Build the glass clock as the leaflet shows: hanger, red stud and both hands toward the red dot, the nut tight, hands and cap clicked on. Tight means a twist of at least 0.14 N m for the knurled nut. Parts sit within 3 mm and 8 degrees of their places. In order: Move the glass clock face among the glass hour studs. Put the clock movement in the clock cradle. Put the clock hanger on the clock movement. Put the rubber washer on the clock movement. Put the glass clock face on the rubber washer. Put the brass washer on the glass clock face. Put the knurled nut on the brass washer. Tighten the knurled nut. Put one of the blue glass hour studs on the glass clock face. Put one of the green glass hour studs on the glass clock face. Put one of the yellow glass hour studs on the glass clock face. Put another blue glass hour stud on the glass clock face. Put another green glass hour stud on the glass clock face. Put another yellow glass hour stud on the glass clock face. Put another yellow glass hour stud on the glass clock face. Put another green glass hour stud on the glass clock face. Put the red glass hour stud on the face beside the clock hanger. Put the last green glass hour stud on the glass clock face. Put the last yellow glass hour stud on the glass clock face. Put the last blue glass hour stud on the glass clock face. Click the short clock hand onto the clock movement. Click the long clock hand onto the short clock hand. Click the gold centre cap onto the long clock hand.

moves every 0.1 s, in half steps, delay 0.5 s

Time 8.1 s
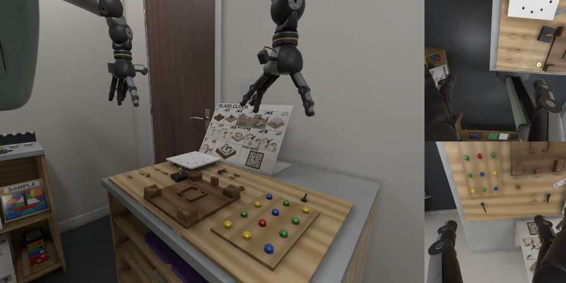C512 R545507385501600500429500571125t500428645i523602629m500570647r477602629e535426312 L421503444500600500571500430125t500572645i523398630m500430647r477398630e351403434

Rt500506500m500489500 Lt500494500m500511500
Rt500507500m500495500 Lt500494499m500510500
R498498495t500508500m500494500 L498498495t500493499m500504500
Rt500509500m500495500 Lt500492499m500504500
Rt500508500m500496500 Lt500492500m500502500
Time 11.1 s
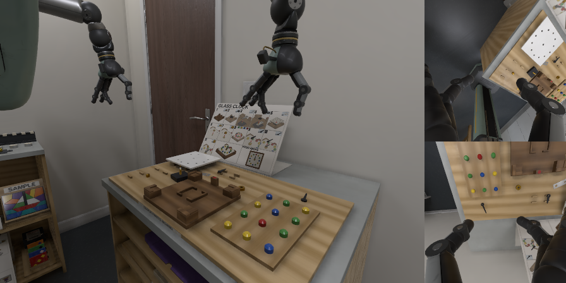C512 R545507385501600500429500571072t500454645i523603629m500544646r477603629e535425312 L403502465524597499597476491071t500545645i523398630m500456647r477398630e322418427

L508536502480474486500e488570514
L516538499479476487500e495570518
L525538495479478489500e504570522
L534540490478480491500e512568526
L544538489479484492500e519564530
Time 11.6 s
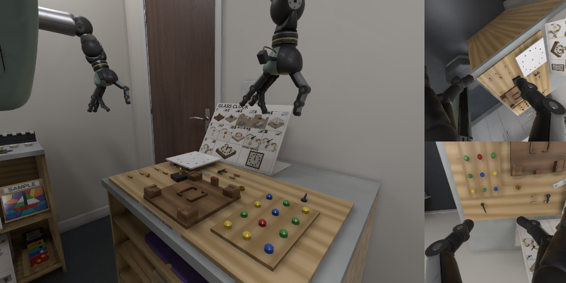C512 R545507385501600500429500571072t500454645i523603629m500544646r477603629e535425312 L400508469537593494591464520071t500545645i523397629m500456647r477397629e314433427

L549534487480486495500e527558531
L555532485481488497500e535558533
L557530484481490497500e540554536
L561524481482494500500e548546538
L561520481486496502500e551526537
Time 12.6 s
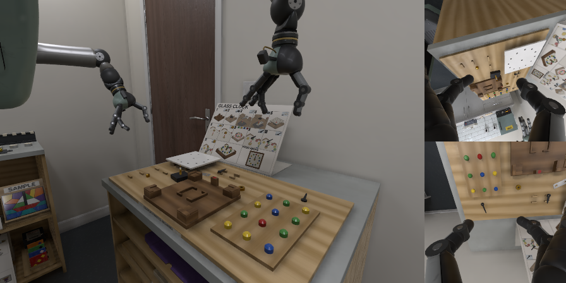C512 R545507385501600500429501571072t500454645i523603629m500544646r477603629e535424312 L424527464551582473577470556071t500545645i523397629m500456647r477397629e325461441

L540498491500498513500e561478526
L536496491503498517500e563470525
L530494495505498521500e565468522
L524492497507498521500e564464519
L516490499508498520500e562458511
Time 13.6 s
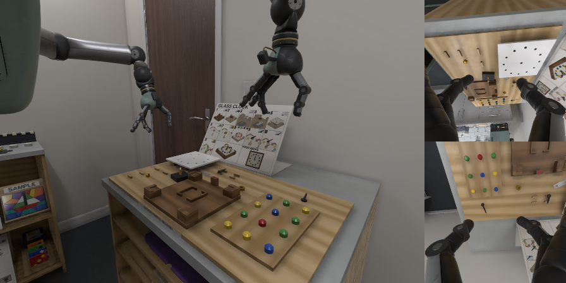C512 R545506385501600500429500571072t500454645i523603629m500544646r477603629e535424312 L446528462528592474579493561071t500545645i523397629m500456647r477397629e356451454

L493476519514494516500e538462495
L493476519513494513500e535462493
L493478519512494511500e531464491
L492480516511496510500e527468491
L491482513509496509500e521476493
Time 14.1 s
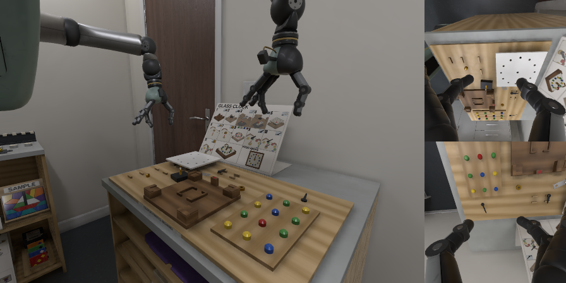C512 R545507385501600500429500571072t500454645i523603629m500544646r477603629e535424312 L446524466512598486577500564071t500545645i523397629m500456647r477397629e367439454

L492482512508496506500e521482495
L494486508506496505500e516486495
L496490504505498503500
hold
hold
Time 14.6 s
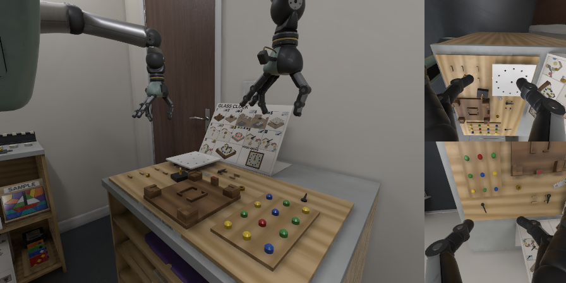C512 R545507385501600500429500571072t500454645i523603629m500544646r477603629e535424312 L444519472502600496574501567071t500545645i523397629m500456647r477397629e373430452

hold
R499502497 L499502497
R499512497e499516506 L499512497e511512501
R499526497e499530506 L499526497e511528501
R499540497e499542506 L499538497e511542501
R499552497e501550507 L501550498e510548503
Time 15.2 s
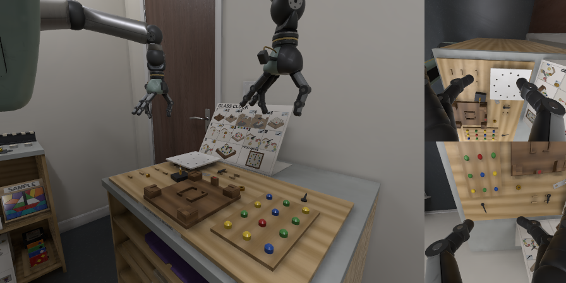C512 R545507385501600500429500571072t500454645i523603629m500544646r477603629e535424312 L443517474500600500573500569071t500545645i523397629m500456647r477397629e374428451

R499548497e501548507 L499546497e508546502
R499536497e499540506 L499536497e507540499
R497536496e497542505 L499538497e509542500
R497542496e499546506 L497542496e509546500
R499542497e499546506 L499540497e509544500
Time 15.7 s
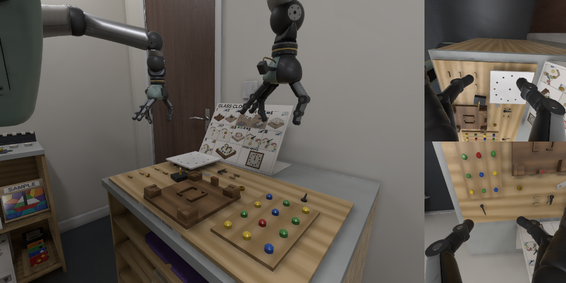C512 R545516385501600500429500571072t500454645i523603629m500544646r477603629e535433312 L443526474500600500573500569071t500545645i523397629m500456647r477397629e375436452

R501542498e499544506 L499540497e509544500
R499542497e499544506 L499540497e509544500
R499534497e497540505 L499534497e507540499
R497518496e497528505 L499518497e507528499
Le507512499
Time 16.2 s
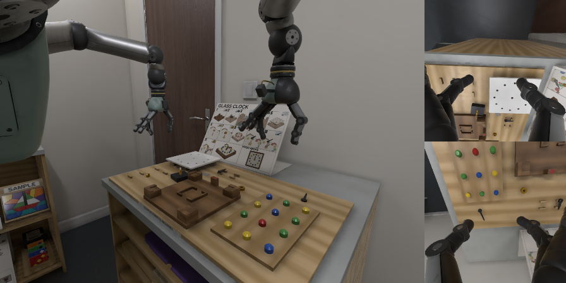C512 R545527385501600500429500571072t500454645i523603629m500544646r477603629e535444312 L443537474500600500573500569071t500545645i523397629m500456647r477397629e374447452

hold
hold
hold
hold
R484506514500498500500e491498522 L521510504498500499500
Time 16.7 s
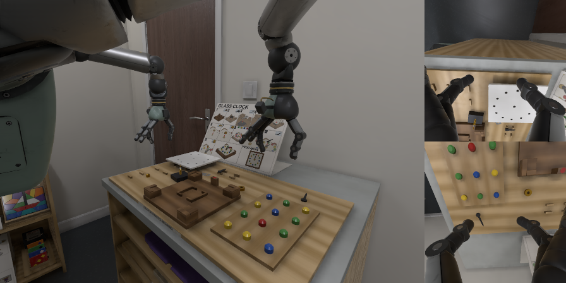C512 R545534385501600500429500571072t500454645i523603629m500544646r477603629e535452312 L443544474500600500573500569071t500545645i523397629m500456647r477397629e374455451

R467514535501492498500e483494538 L545522509496498496500
R449520561501478498500 L573538519488496489500
R434524581504464497500 L588550525481494484500
R428524589506452496500 L569552519485494486500
R429522587506442496500 L536546509492496489500
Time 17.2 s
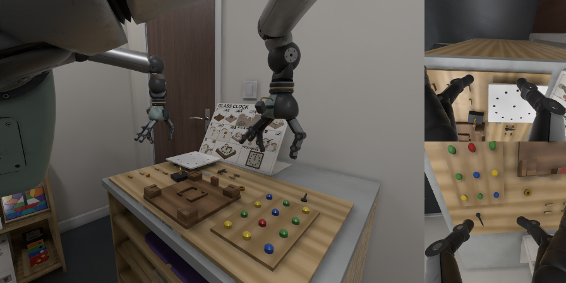C512 R544535386501600500429500570072t500454645i523603629m500544646r477603629e534452313 L445545474501600499573500569071t500545645i523397629m500456647r477397629e376455451

R430520581508438497500 L511524501
R432520578510434498500
R436520578509430500500e451506561
R439522577509428500500e450510560 L500498496
R441524578511426501500e451520558
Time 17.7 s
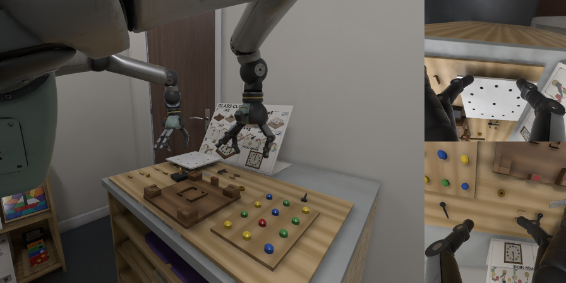C512 R527541408503600504408501540072t500454645i523603629m500544646r477603629e525453331 L463557479511599487570502572071t500545645i523397629m500456647r477397629e390465453

R442530574510424503500e449528557
R445536569509424505500e443534559
R451540561509432505500e443538554
R466544541507452504500
R483540520504476502500
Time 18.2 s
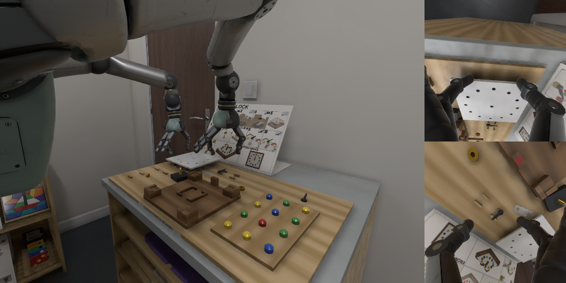C512 R509547429498599511403501476072t500454645i523603629m500544646r477603629e513456347 L463558479512598488570501572071t500545645i523397629m500456647r477397629e390466453

R494524504504490502500
hold
R500498496
hold
R499500497 L499500497
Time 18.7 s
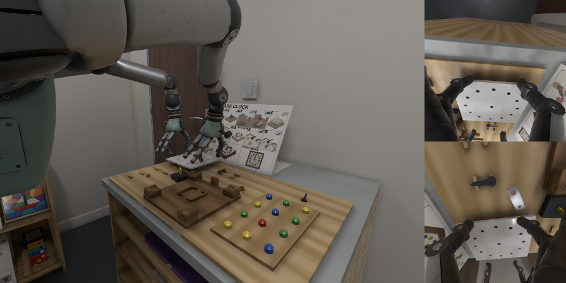C512 R498559444488599512429500430072t500454645i523603629m500544646r477603629e500464359 L463558479512598488570501572071t500545645i523397629m500456647r477397629e390466453

R501508498 L502508496498500499500
R503518499 L504516493
R500524500 L504520493
R498522499 L502520492
R496514498 L502514492
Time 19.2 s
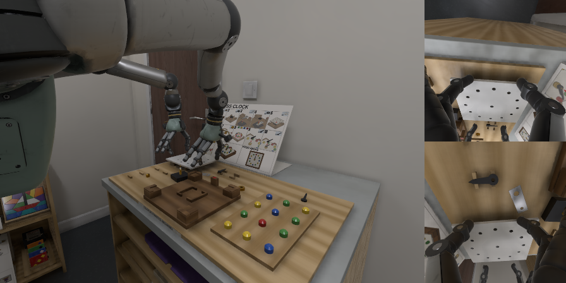C512 R498559444488598513429501429072t500454645i523603629m500544646r477603629e501465359 L463558479512598488570500572071t500545645i523397629m500456647r477397629e390466453

R496506500 L504506493
R495500502 L506500492
R492498503 L507500490
R491498504 L508498488
R490498506500500500500 L509498487500500500500t500501500
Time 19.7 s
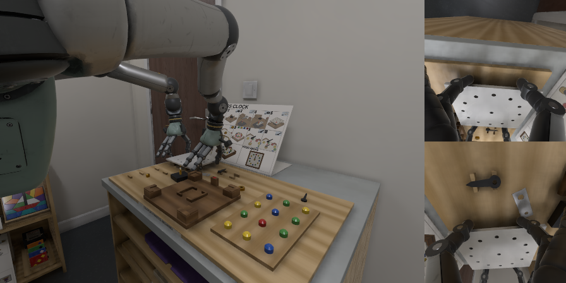C512 R498565445488598513429501429072t500454645i523603629m500544646r477603629e500469360 L464564478512598487570501572071t500545645i523397629m500456647r477397629e391469453

L509498487
hold
hold
R487486504 L512484486
R487472504t500499499 L514472480m500499500
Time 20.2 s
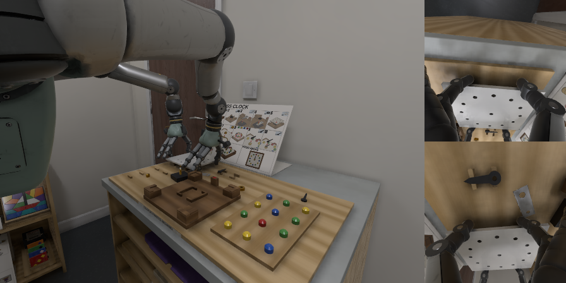C512 R497565446489599513429501430072t500455645i523603629m500544646r477603629e498470362 L464564477512599488569501573071t500545645i523397629m500456646r477397629e392469453

R493458492 L522458469
R501452476 L531452453
R510460458 L541458436
R517470448t500499500m500500501 L550468424m500498500
R521478446 L551476421e530490490
R521482446 L551480421e532490489
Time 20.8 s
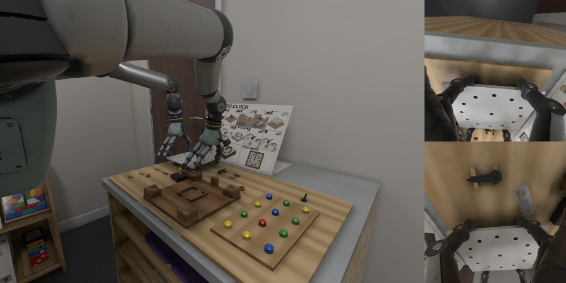C512 R498562446489599512429501430072t500455645i523603629m500544646r477603629e499467361 L465561477511599488569501573071t500546645i523397629m500457646r477397629e392467453

R521484446 L550484420497502496500t500499500m500497500e535492489
R522486444t500500501m500501500 L550484418
R521488446 L550486418
R521488446 L550488420
R523490446 L550490418
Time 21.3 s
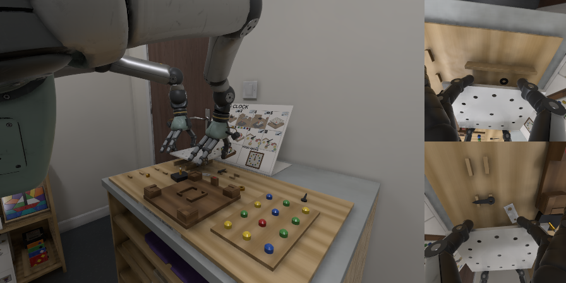C512 R507555430489599512429501430072t500454644i523603629m500543647r477603629e513458348 L474554461511599488569501573072t500546645i523397629m500457646r477397629e395463451

R522490448e525486454 L550490418
R523490446 L550490418
R521490446 L549490417
R521492446 L550492415m500498501
R522494448 L550494418
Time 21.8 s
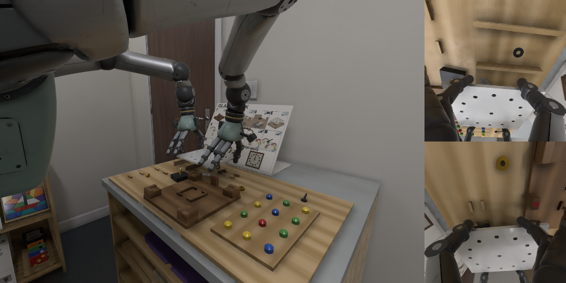C512 R516554415489599512428500430072t500454645i523603629m500544647r477603629e525454332 L483552446511599488569501572072t500545645i523397629m500456646r477397629e403462449

R523494449e524510447 L550494418
R523494449504498502500e524516447 L550494418m500498500
R522496448m500501499 L550494420
R522496448e519516449 L550496418
R521496450502498501500t500500499e518522451 L548498419
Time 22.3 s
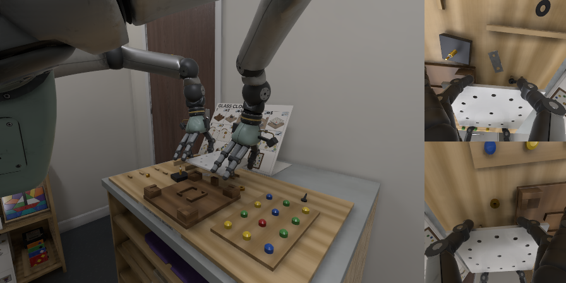C512 R526554397489599512428500430072t500454645i523603629m500544647r477603629e533451316 L493551429511599488569501572072t500545645i523397629m500456647r477397629e414463444

R521498450 L548496419t500501500
R522500448 L548498419
R521500450e512524450 L548500419e551502452
R522502448 L548502419
R523504451m500502501 L548502419
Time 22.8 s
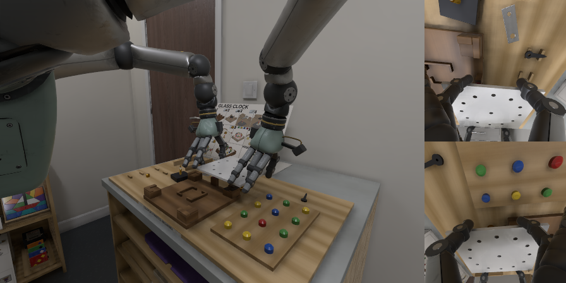C512 R537554380489599512429500430072t500454645i523603629m500544646r477603629e539455299 L503552412511599488569501572072t500545645i523397629m500456647r477397629e426464437

R522506453e505524455 L545506420m500499499
R522508453t500500501e505530455 L544508421
R520514456 L543514423t500502500
R514520462 L540520430m500499500
R504522479 L529524447
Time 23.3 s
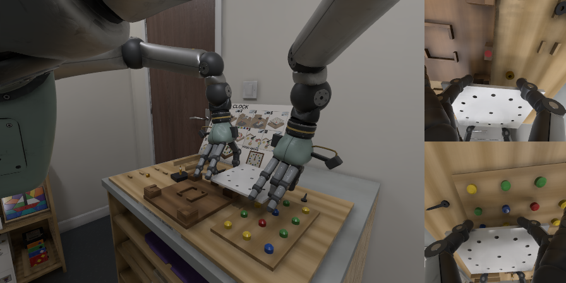C512 R547556363488599512428500430072t500454644i523603629m500543646r477603629e542460283 L514554395511599489569501572072t500545645i523397629m500455647r477397629e438465425

R494518499 L519520467
R487508512 L511510479
Lm500499501
hold
hold
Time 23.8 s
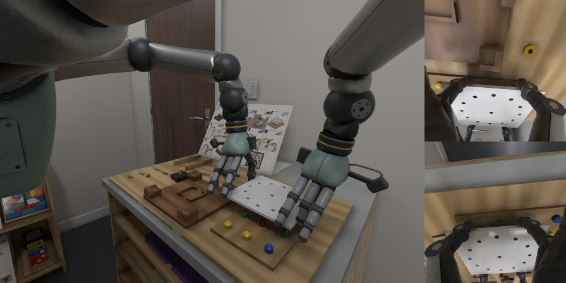C512 R556562348488599512428500430072t500454645i523603629m500544647r477603629e542467272 L522559380510599489569501572072t500545645i523397629m500456646r477397629e448470414

R484492514500498496500t500501500 L510502480493500492500
R484494514496498494500 L509510482490500488500
R482496518 L508508484
R483498516 L508502484
R485498512
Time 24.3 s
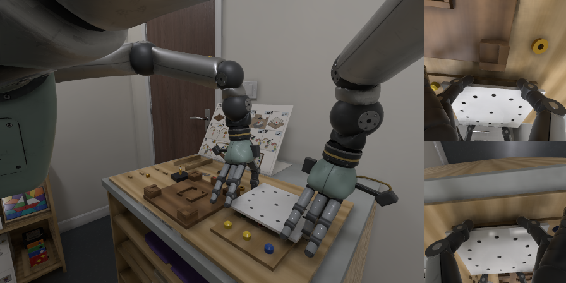C512 R556565347489599512428500430072t500454645i523603629m500544647r477603629e542468271 L523562379511599489569501572072t500546645i523397629m500456647r477397629e448471414

hold
L510494480
Rt500500499
R486494515 L508494484m500498500
R493494505 L500494491
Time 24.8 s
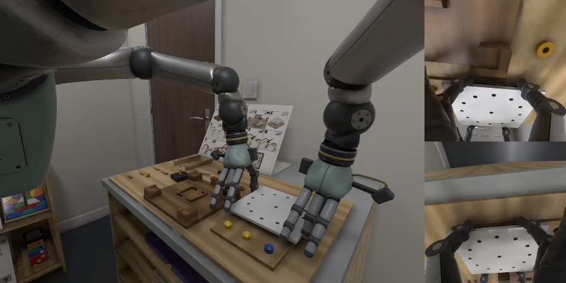C512 R556565347492599509428501430072t500454645i523603629m500544647r477603629e542467273 L523565379514598486569501572072t500546645i523397629m500456647r477397629e446474418

R501494498 L491494500
R504494496m500502499 L489494504
R505490494m500501499 L490490506
R504474493m500499500 L492474507t500499500m500501500
R503460495 L492460507
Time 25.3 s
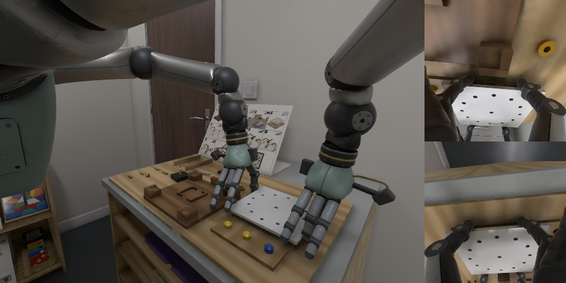C512 R556566347491599509429500430072t500455644i523603629m500544647r477603629e542467273 L523565378515598485569501572072t500546645i523397629m500456647r477397629e446474418

R499468497t500500501 L494470504
R496486498 L495488502
hold
hold
hold
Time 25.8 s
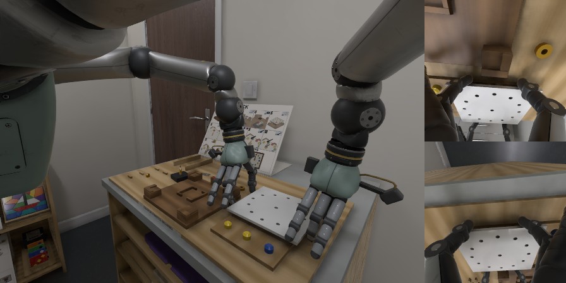C512 R558561345491599510429501430073t500455644i523603629m500545646r477603629e542466270 L521559380516598485569500572073t500546645i523397629m500455647r477397629e444471421

hold
R495496502 L496498500
L495498502
hold
hold
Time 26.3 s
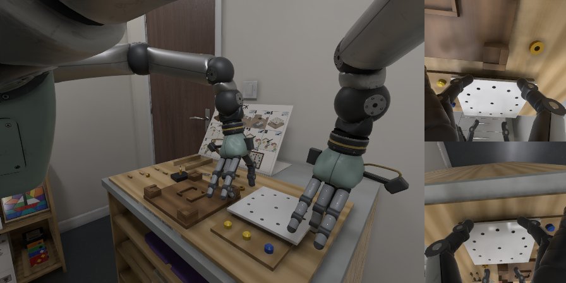C512 R558559345491599510429501430072t500454645i523603629m500544647r477603629e542466270 L521558380516598484569500572073t500546645i523397629m500456647r477397629e443470421

hold
L486482511t500497496m500503496
L468466524501502503500t500495494m500505494
L439462550504506506500t500495493m500505493
L413468570506510510500t500496498m500504499
L398480583508512511500t500491499i500504504m500513498r500504504e436464551
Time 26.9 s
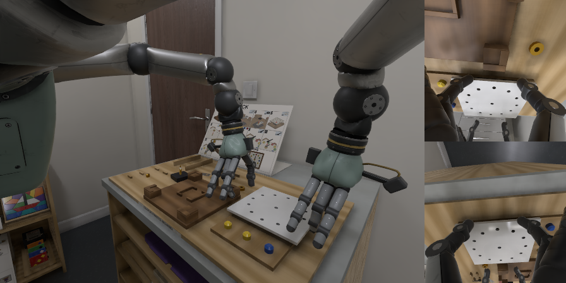C512 R558559345491599510429501430072t500454645i523603629m500544647r477603629e542465270 L521558380516598484569500572073t500546645i523397629m500456647r477397629e443470421

L393490587509512513500t500499498i500500501m500500498r500500501
L393502587509512513500t500498501i500502501m500505498r500502501
L393514587509512513500t500505500i500499499m500494499r500499499
R497498501 L399528581508512511500t500503499i500497497r500497497
L408540575508510511500i500496496r500496496
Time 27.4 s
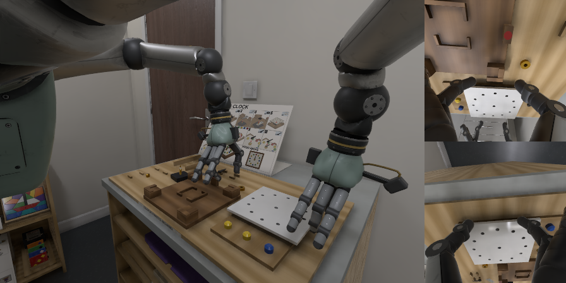C512 R558559345491599510429501430072t500454645i523603629m500544647r477603629e542465270 L503551395509599488574501568056t500538639i523398629m500465641r477398629e430462433

L434548552505506507500
L468546524503504504500i500496497r500496497
L487528507
L497508501i500497497r500497497
Li500499499r500499499
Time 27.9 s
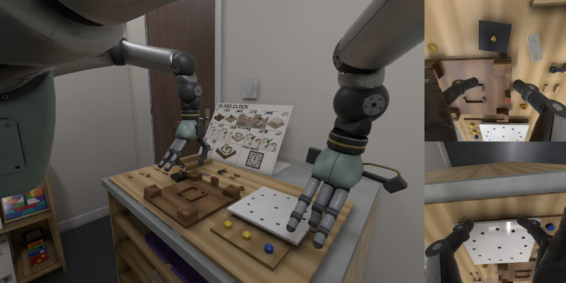C512 R558559345491599510429501430072t500454645i523603629m500544647r477603629e542466270 L478555416499600495580504560057t500538638i523400632m500464639r477400632e411461445

hold
L497500501
L498508504504498497500
L500518504504498496500
L498522504e504508500
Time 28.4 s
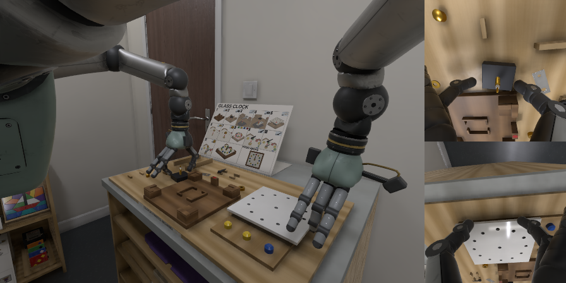C512 R558559345491599510429501430072t500454645i523603629m500544647r477603629e542466270 L472563421496600497581505558059t500539637i523397629m500462639r477397629e410464447

L499518502501500498500
L498512499
hold
L496504500
hold
